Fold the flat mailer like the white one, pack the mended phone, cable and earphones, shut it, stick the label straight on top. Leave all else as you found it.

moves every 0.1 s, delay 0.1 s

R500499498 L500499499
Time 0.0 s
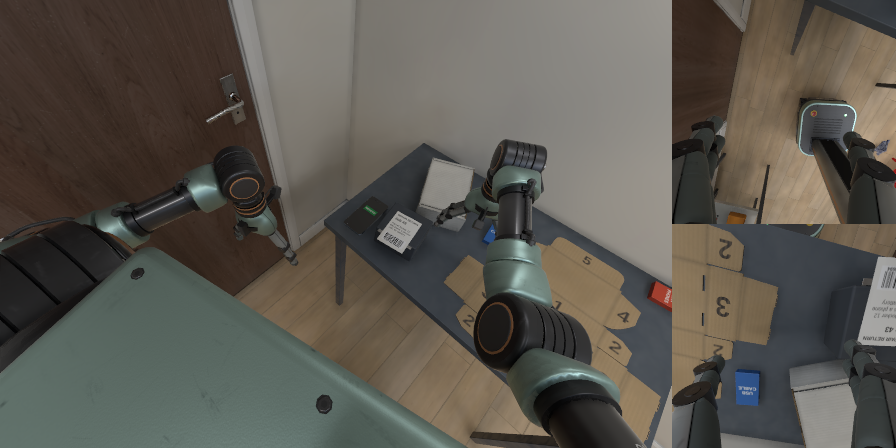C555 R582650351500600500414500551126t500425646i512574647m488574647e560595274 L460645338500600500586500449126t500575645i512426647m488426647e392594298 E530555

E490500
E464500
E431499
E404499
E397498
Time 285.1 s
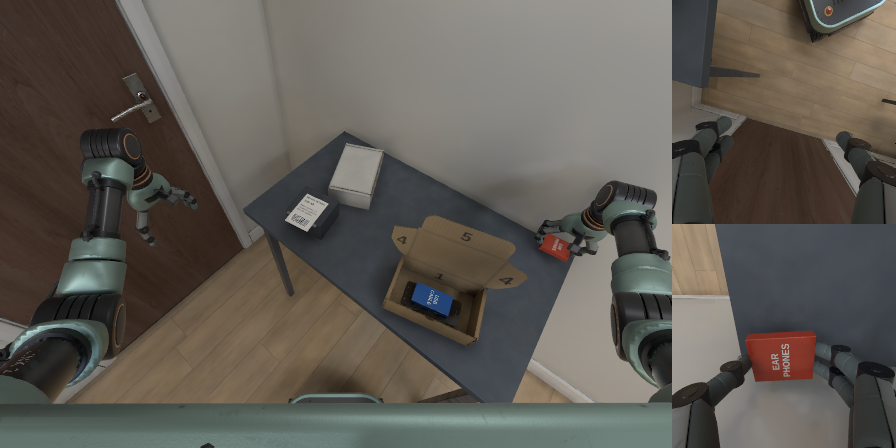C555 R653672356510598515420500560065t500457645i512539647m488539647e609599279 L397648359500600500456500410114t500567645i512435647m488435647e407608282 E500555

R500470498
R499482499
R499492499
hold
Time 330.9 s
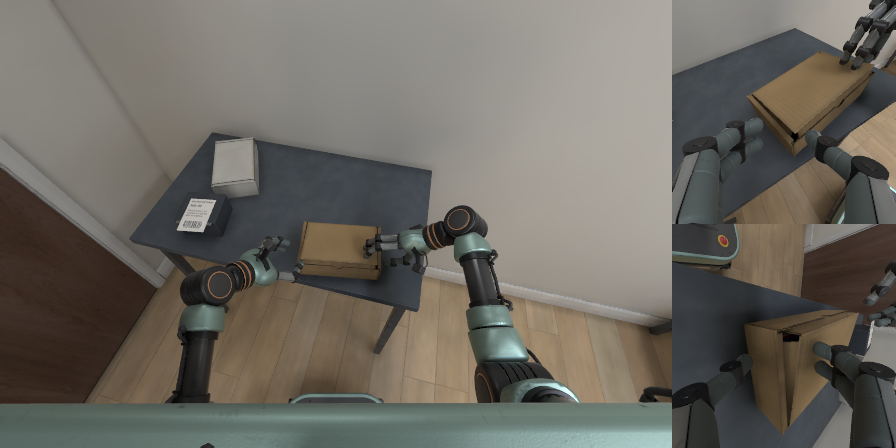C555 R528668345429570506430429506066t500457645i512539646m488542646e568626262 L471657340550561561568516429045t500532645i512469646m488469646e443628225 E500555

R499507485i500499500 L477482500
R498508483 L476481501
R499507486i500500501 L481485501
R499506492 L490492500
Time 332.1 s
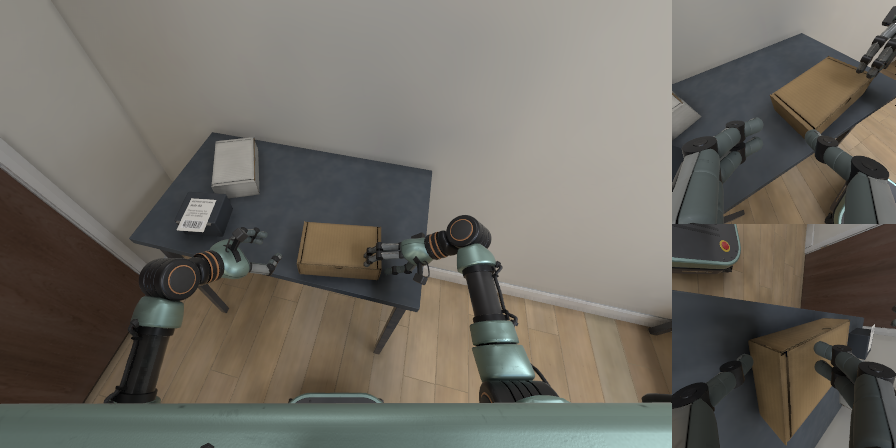C555 R529666340430571506429429506067t500457645i512540647m488542647e569627257 L460648340550561561568516429045t500532645i512469646m488469646e423627226 E500555

R502495500i500501500
hold
hold
B496501497
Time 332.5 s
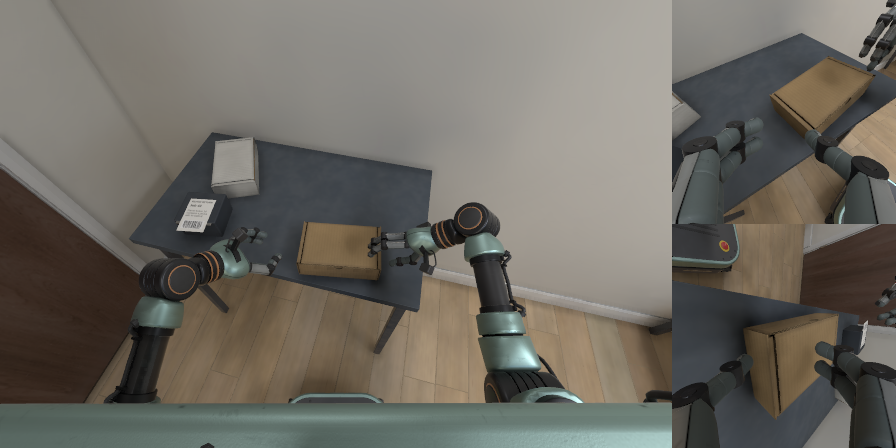C555 R530661342430571506429429506067t500457645i512542646m488542647e571627259 L460648340550561561568516429045t500532645i512469646m488469646e423627226 E500555

B483502490
B468504482
L500497495501500500500 B457506476
B458506476
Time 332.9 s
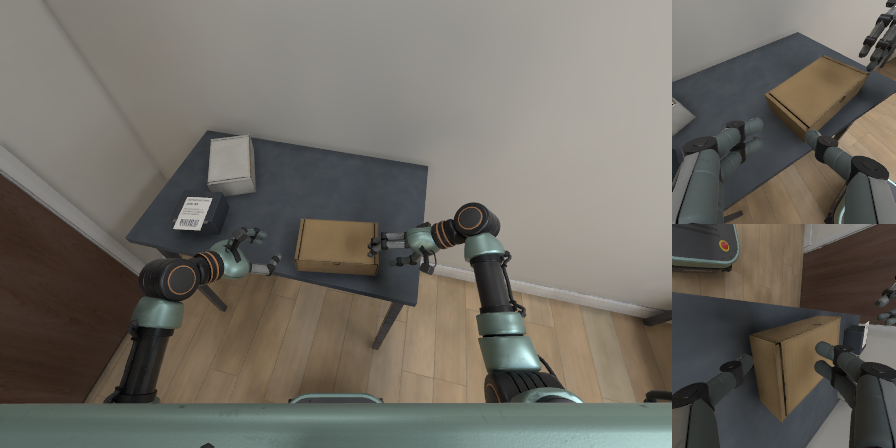C555 R530662340430571506429429507067t500457645i512542646m488542647e571627255 L460648338550562561568515428045t500532645i512469646m488469646e423626223 E500555

B469504482
R499501504
hold
hold
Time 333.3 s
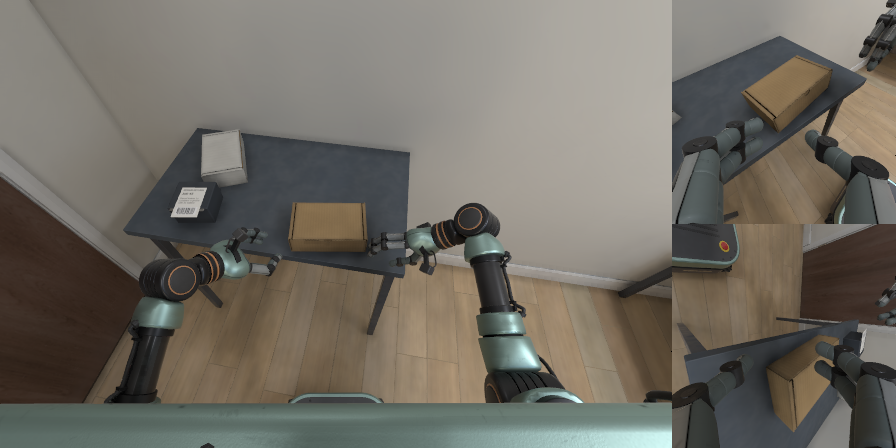C554 R530660343430571507429429505067t500457645i512542646m488542647e571627263 L460647342550561562568517429045t500532645i512469646m488469646e423627230 E500555

hold
hold
hold
hold
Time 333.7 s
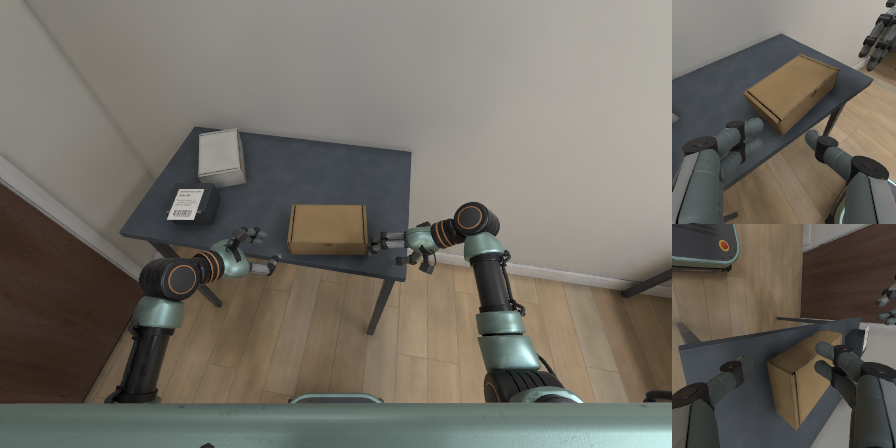C555 R530661341430571506429429506067t500457645i512542646m488542647e571627257 L460648339550561561568516429045t500532645i512469646m488469646e423627225 E500555

hold
hold
hold
L498499499
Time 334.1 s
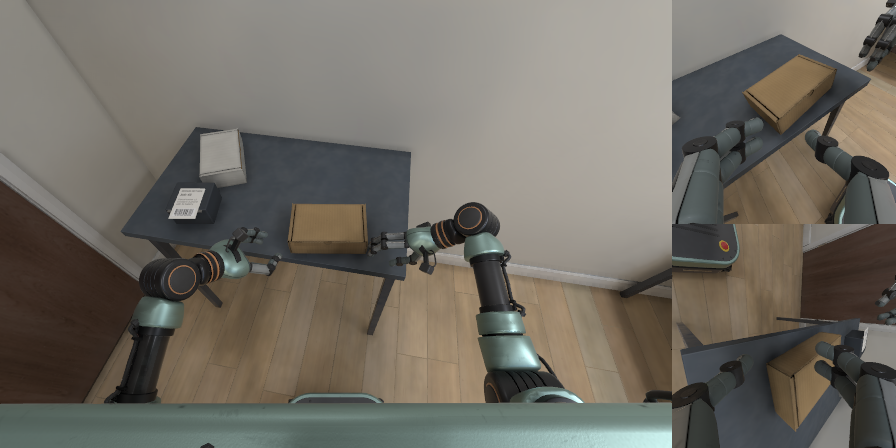C555 R530661342430571506429429506067t500457645i512542646m488542647e571627259 L460648340550561561568516429045t500532645i512469646m488469646e423627226 E500555

L490499501502501504500t500491500i500505500m500509500
L479501505504501508500t500490500m500510500
L464504512507502514500t500495500i500505500m500505500
L452506516510503518500t500497500i500505500m500504500
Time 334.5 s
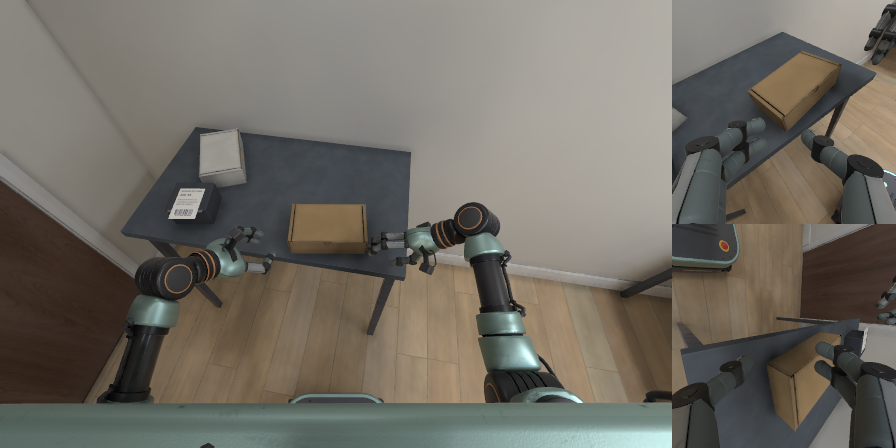C555 R530661342430571506429429506067t500457645i512542646m488542647e571627259 L456648341547562563567522429034t500525645i512473646m488475646e418626227 E500555

L444506519511504522500i500505500
L442506518511504523500t500497500i500501500
L442506519511504524500t500491497i500505498m500507498
L444507518510504524500t500498500i500502500m500502500
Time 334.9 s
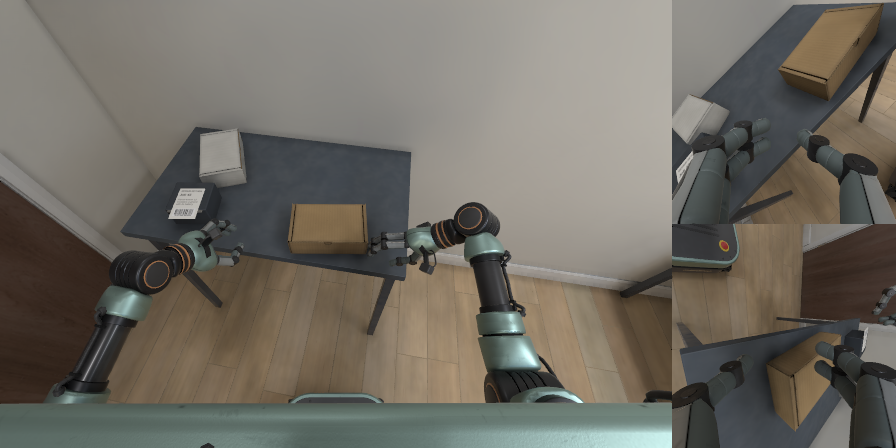C555 R530661342430571506429429506067t500457645i512542646m488542647e571627259 L434651349533564569553549430027t500522645i512478646m488479646e402619230 E500555

L445507518510504525500t500502501i500501501m500499501
L444506518510504525500m500497501
L445506518509505526500
L448506517508504525500
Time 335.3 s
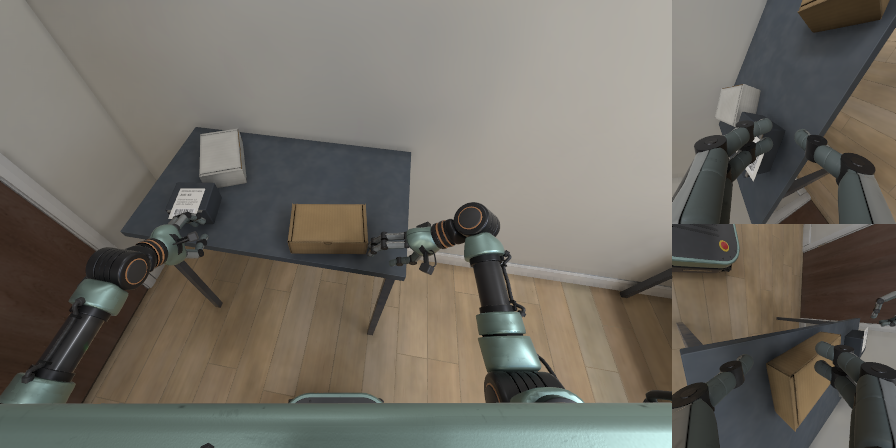C555 R530661342430571506429429506067t500457645i512542646m488542647e571627259 L410654357515562577527572436024t500521645i512479647m488480647e392613233 E500555

L458505514507503520500
L470503509505502514500
L485501504503501508500
hold
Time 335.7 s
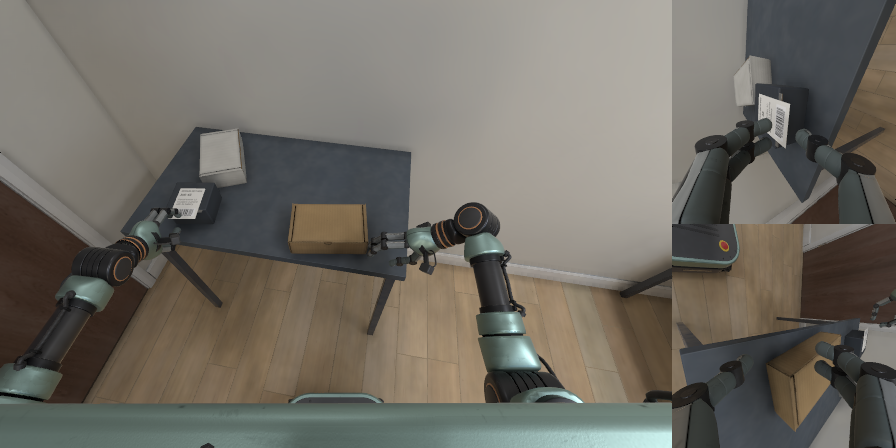C555 R530661342430571506429429506067t500457645i512542646m488542647e571627259 L392656363503557582501582443025t500522646i512479647m488479647e389611236 E500555

hold
hold
hold
hold
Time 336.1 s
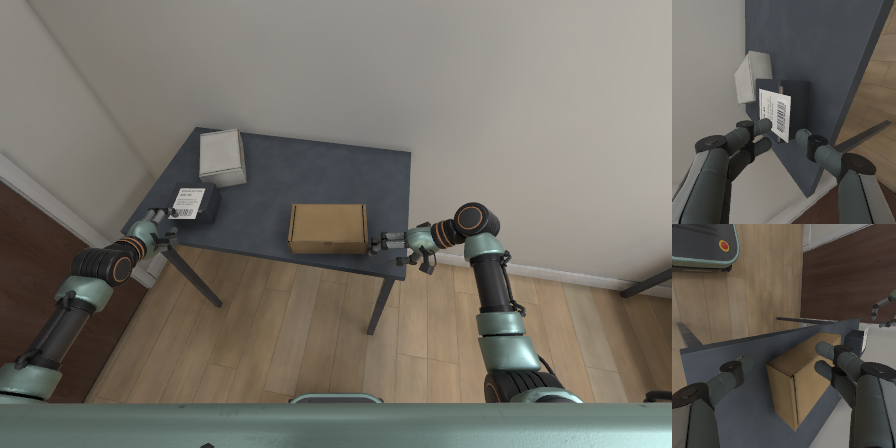C555 R530661342430571506429429506067t500457645i512542646m488542647e571627259 L391657364501556583499583444025t500522646i512479647m488479647e389611237 E500555

hold
L501499499
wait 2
L500502502
L500506506
L500510511
L500513514
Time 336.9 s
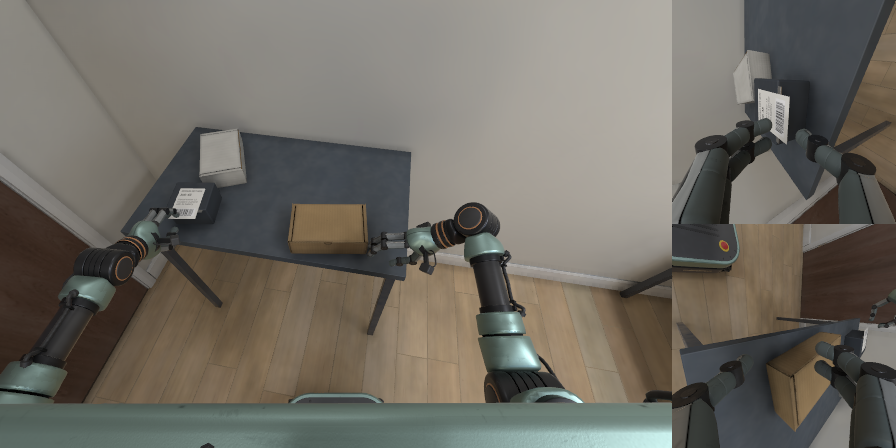C555 R530661342430571506429429506067t500457645i512542646m488542647e571627259 L391658365501556583499583444025t500522646i512479647m488479647e391612238 E500555

L501511515
L501509515
L501506514
L500505512500499500500
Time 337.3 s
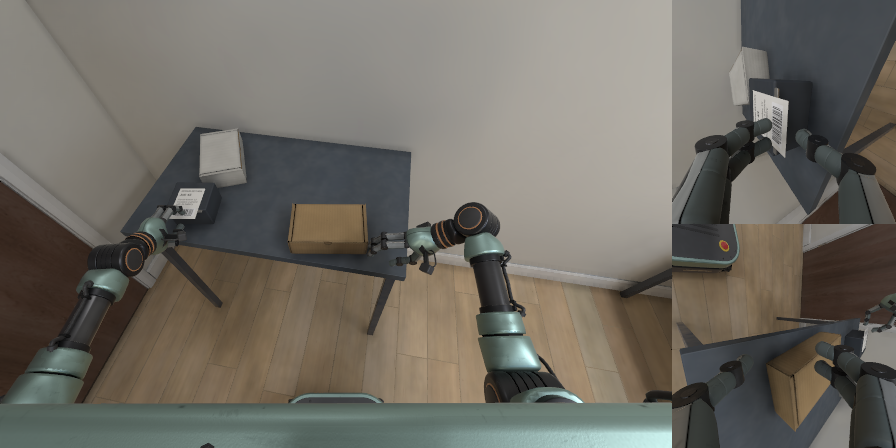C555 R530661342430571506429429506067t500457645i512542646m488542647e571627259 L391663371501556583499583444025t500522646i512479647m488479647e397617244 E500555

L501503509
L500502506
L501500503
hold
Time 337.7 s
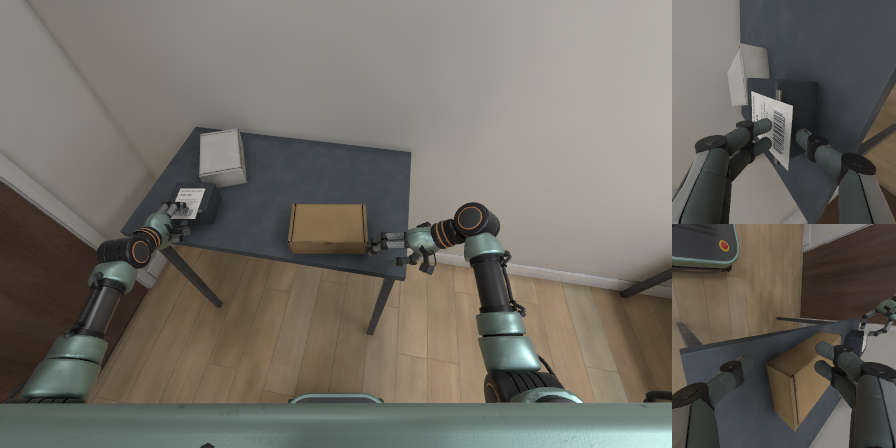C555 R530661342430571506429429506067t500457645i512542646m488542647e571627258 L391665375501556583500583444025t500522646i512479647m488479647e400618249 E500555

hold
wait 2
L500499499
L499499499
hold
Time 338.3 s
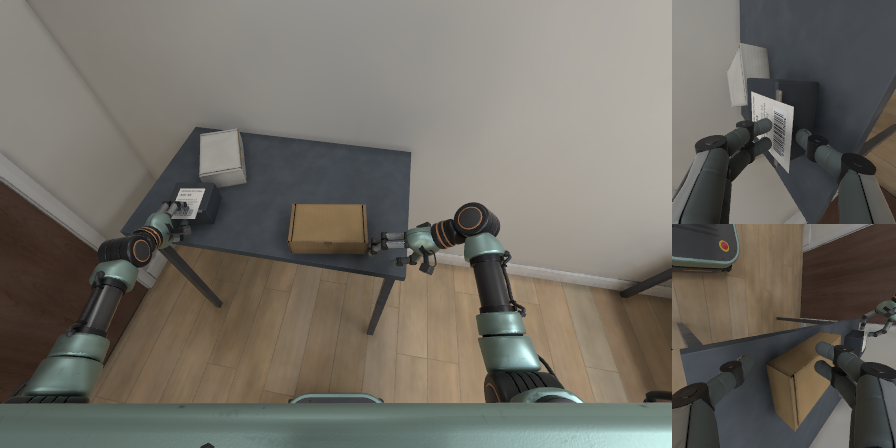C555 R530661342430571506429429506067t500457645i512542646m488542647e571627258 L391665376501556583500583444025t500522646i512479647m488479647e400618250 E500555

L500498499
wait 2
Lt500495500i500505500m500504500
Li500506500m500505500
Lt500494500i500506500m500505500
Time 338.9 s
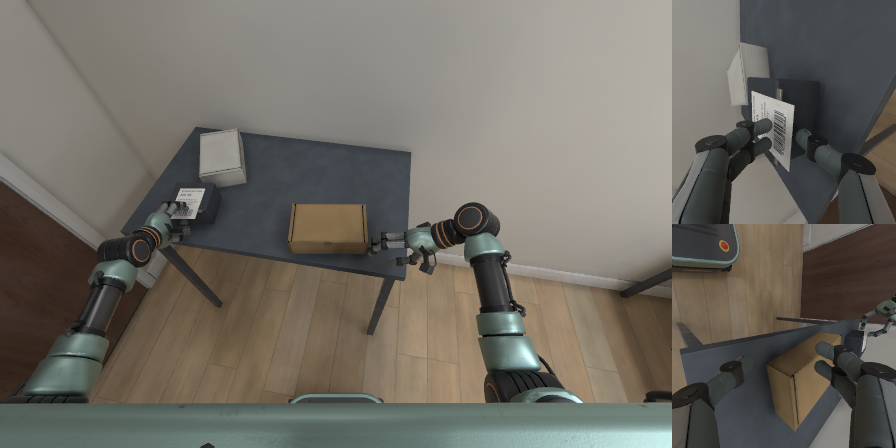C555 R530661342430571506429429506067t500457645i512542646m488542647e571627258 L391665376501556583500583444024t500521646i512480647m488480647e400618250 E500555

Lt500495500i500506500m500505500
Lt500495500i500506500m500505500
Lt500495500i500506500m500505500
Lt500495500i500506500m500505500
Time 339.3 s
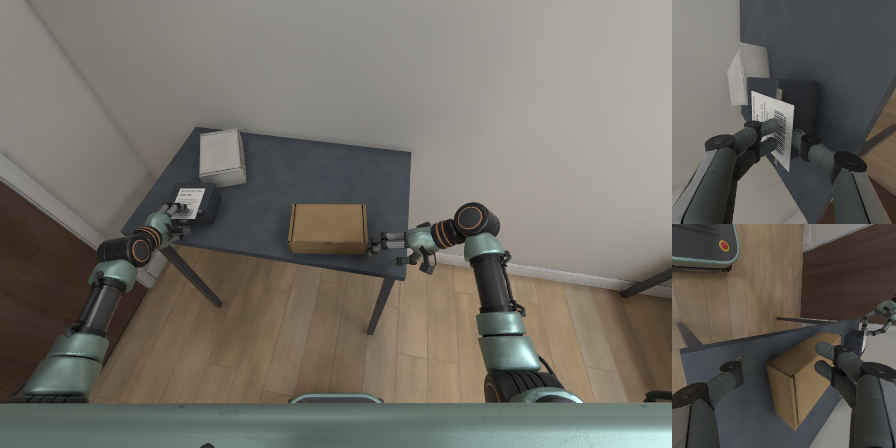C555 R530661342430571506429429506067t500457645i512542646m488542647e571627259 L391665376501556583500583444010t500514646i512487647m488486647e400618250 E500555

Lt500495500i500506500m500505500
Lt500494500i500501499m500505500
Lt500499500m500506500
Lt500495497i500507497m500504498
